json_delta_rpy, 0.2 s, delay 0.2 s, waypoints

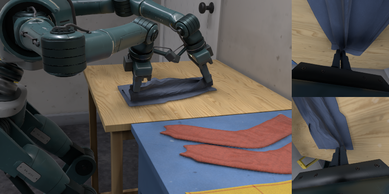R 340 -206 859, -3 44 -90, 9 -89 -44, 3. L 606 -85 842, 42 13 -90, -8 99 10, 5. Base. Camera 191 -1270 1212, 16 93 -34, 99 -16 2

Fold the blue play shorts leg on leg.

{"right": {"position": {"x": -1.8, "y": 15.1, "z": 28.1}, "rotation": {"roll": -3.4, "pitch": 0.0, "yaw": -0.1}, "grip": 0.00}, "left": {"position": {"x": -0.7, "y": 8.5, "z": 10.0}, "rotation": {"roll": 0.1, "pitch": 0.0, "yaw": 0.0}, "grip": 0.02}, "base": {"forward": -0.3, "left": -0.3, "turn_left": 0.0}}
